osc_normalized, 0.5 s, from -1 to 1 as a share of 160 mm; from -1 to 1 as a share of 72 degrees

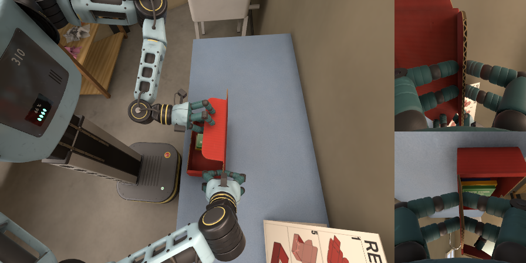R 553 -129 134, 1 57 -82, -100 3 0, 0, tips 19 -6 108, 19 7 108, -19 7 108, -19 -5 107. L 530 25 203, 98 1 -18, 18 0 98, 3, tips 19 10 109, 19 -10 108, -19 -9 108, -19 10 109. Base. Camera 547 -218 682, -14 38 -91, 99 8 -12

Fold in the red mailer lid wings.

[0.001, -0.001, -0.001, 0.000, 0.000, 0.000, 1.00, 0.000, 0.000, 0.000, 0.000, 0.000, 0.000, 0.000, 0.000, 0.000, 0.000, 0.000, 0.000, -0.209, 0.245, 0.189, -0.073, 0.385, -0.061, 0.42, 0.000, 0.066, 0.003, 0.000, -0.056, 0.006, 0.000, -0.060, 0.007, 0.000, 0.063, 0.005, 0.000, 0.000, 0.000]
